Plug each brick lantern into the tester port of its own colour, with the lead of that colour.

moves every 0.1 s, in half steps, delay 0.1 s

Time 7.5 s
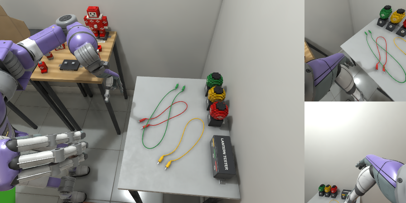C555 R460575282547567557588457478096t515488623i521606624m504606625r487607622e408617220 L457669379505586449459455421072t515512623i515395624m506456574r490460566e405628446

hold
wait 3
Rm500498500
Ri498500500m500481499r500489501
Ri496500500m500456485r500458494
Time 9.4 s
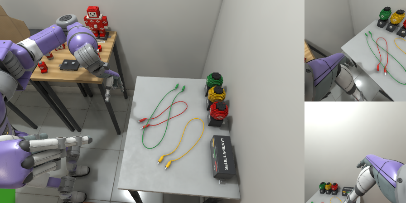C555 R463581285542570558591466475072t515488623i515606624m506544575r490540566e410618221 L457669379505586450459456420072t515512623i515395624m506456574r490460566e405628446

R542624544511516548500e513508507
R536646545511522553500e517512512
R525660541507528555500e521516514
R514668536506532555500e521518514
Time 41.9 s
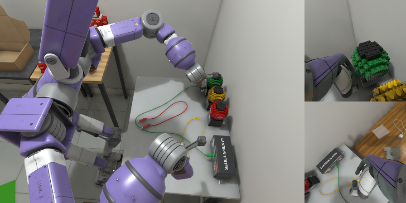C555 R527656305514568572525568431009t518529606i518564607m507543574r490540566e456621243 L567699409533593483497483402000t515463605i519443607m506455562r490457556e501621438

hold
L511498499e499492498
L503498501e500492500
L498498501
L494498501
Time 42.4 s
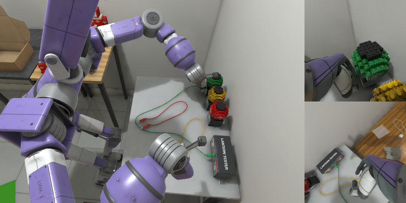C555 R528656305514568572525568431009t518529606i518564607m507543574r490540566e456621243 L567699409533593483496483402000t516463605i519443607m506455562r490457556e501620439

hold
L496500500
hold
hold
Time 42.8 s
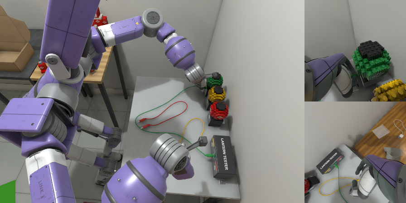C555 R528656305514568572524568431009t518529606i518564607m507543574r490540566e456621243 L567699409533593482496483402000t517463606i519444607m506455562r490457556e500620439

L496496500t502486492i503514492
L494492501t499500500i500501500
L490482503t500501500i500499500
L482470505t500501499i500499499
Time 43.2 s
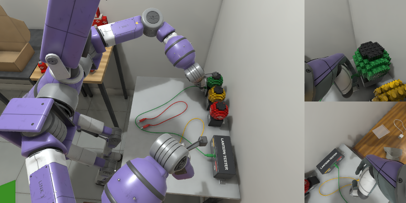C555 R528656305514568572525568431009t518529606i518564607m507543574r490540566e456621243 L566698410533593483496483402001t517465606i518442609m506455562r490457556e500619440

L477456503t500502499i500498499
L472450503t500506501i499494500m500501504r500501503
L462438504500502500500t500505501i499494500m500502507r500502506
L449432501500506500500m500501509r500502507
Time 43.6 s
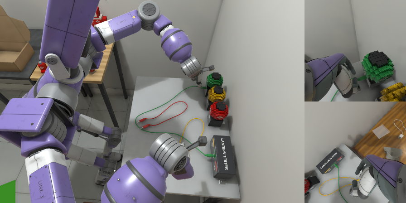C555 R528656305514568572525568431009t518529606i518564607m507543574r490540566e456621243 L559686411534593482496483402007t517469606i518438608m506457566r490458559e496612446

L439442486500524500500r500501505
L435462470503546501500m500499504r500500504e466470539
L439484459504562500500m500500502e470478533
L443498453504570500500m500500502e473492531
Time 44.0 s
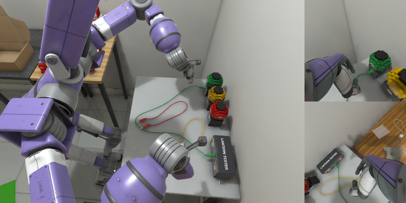C555 R528656305514568572525568431009t518529606i518564607m507543574r490540566e456621243 L546677405527593475466485407009t517470606i518436608m506457573r490459565e489606455

L444504452504572500500e475500531
L447504453504570498500
L446506451504572498500e477524534
Re500504500 L446506451502570499500
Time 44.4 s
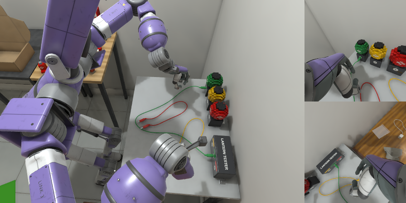C555 R528656305514568572525568431009t518529606i518564607m507543574r490540566e456621243 L533678393512594467422488439009t517470606i518436608m507457574r490459566e484608461

L446504451502570499500
L445504449504572498500
L446506451501572497500
L445506449500572496500
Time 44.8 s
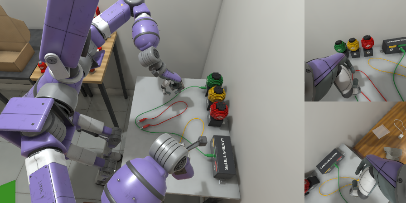C555 R528656305514568572525568431009t518529606i518564607m507543574r490540566e456622243 L520680382495594467401491488009t517470606i518436608m507457574r490459566e480610465

L445504449499572494500
L445504449497572495500e497512504
L445504449498570496500e506506495
L445504449498570496500e517490480
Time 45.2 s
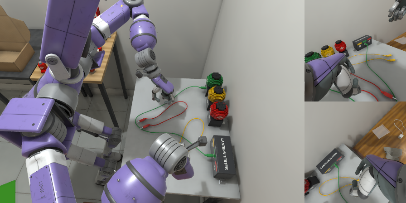C555 R527656305514568572524568431009t518529606i518564607m507543574r490540566e456623243 L507681371482595473409495542009t517470606i518436608m507457574r490459566e480612466

L445504449497570495500
L445508449497570495500e530492467
L452520455498562496500e536504464
L460534462498550496500e537506459
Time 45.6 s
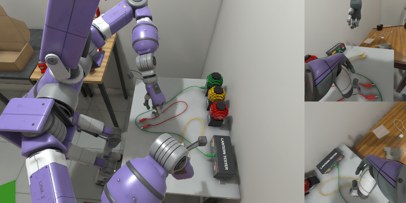C555 R528656305514568572525568431009t518529606i518564607m507543574r490540566e456622243 L495683360475595483442499581009t517470606i518436608m507457574r490459566e487610458

L478550478499530498500
L488558490499516498500
L496552497
L500538500
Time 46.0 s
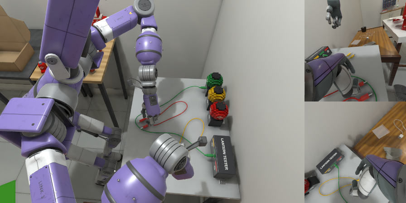C555 R528656305514568572525568431009t518529606i518564607m507543574r490540566e456622243 L492694357474596487455500589009t517470606i518436608m507457574r490459566e492616453

L500522500
hold
L500500500
hold
L500502500
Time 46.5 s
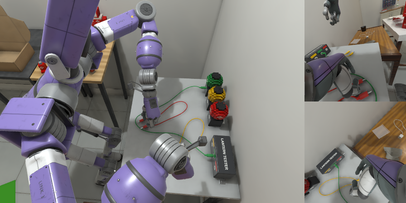C555 R528656305514568572525568431009t518529606i518564607m507543574r490540566e456622243 L492697357474596486455500589009t517470606i518436608m507457574r490459566e492619453

L500516500
L503532501
L502536499
L503532496500498500500
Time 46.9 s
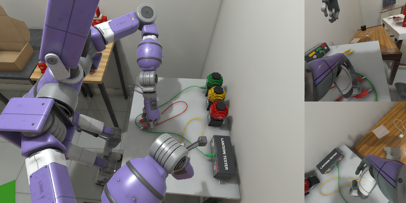C555 R528656305514568572525568431009t518529606i518564607m507543574r490540566e456622243 L492702357474596486455500589009t517470606i518436608m507457574r490459566e493624453

L505526493
L504520491500500500500
L504514491
L504514494
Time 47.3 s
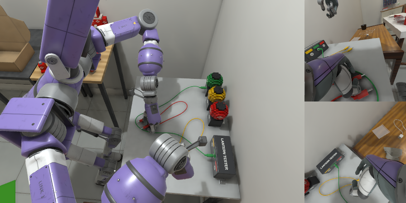C555 R528656305514568572525568431009t518529606i518564607m507543574r490540566e456622243 L493707355474596487454500589008t517470606i518436608m507457574r490459566e494627451

hold
hold
L498504501i500499501
hold
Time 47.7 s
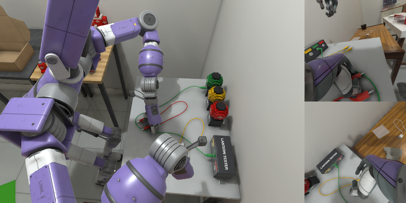C555 R528656305514568572525568431009t518529606i518564607m507543574r490540566e456622243 L493708355474596486454501589008t517470606i518437607m507457574r490459566e494629450

Li499499502
Li499498502
Lt500496500i500502501
Lt500495500i500504501
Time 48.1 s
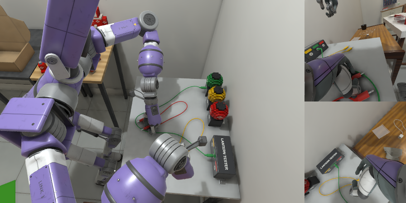C555 R528656305514568572525568431009t518529606i518564607m507543574r490540566e456622243 L493708355474596486454501589008t517470606i518437607m507457574r490459566e494629451

hold
L499504503t500497500i500500501
Li500499500
hold
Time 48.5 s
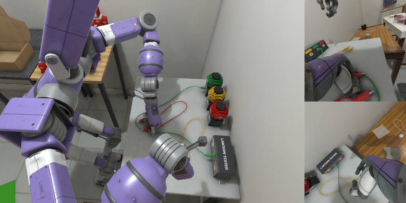C555 R528656305514568572525568431009t518529606i518564607m507543574r490540566e456622243 L493708355474596486454501589003t517465606i518438608m507457574r490459566e494628451

Lt500498500
Lt500498500
hold
Lt500498500
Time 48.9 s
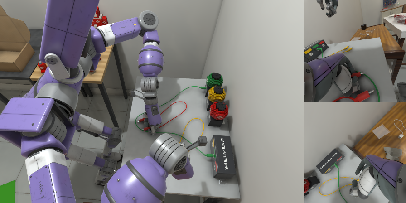C555 R528656305514568572525568431009t518529606i518564607m507543574r490540566e456622243 L493708355474596486454501589001t517463607i518437607m507457574r490459566e494628451

Lt500502499i500501500
L498504501t501498497i501505498m500500498r500500499
Lt501494495i501509496m500500497r500500497
Lt501492496i501510496m500500497
Lm500500497r500500497
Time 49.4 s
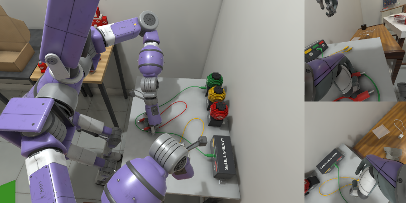C555 R528656305514568572525568431009t518529606i518564607m507543574r490540566e456622243 L493708355474596486454501589000t518463604i518440606m507457572r490459564e494629450

Lt501492496i501508497m500500497r500500497
Lt501492496m500500497
Lm500500497r500500497
Lt501492496m500500497
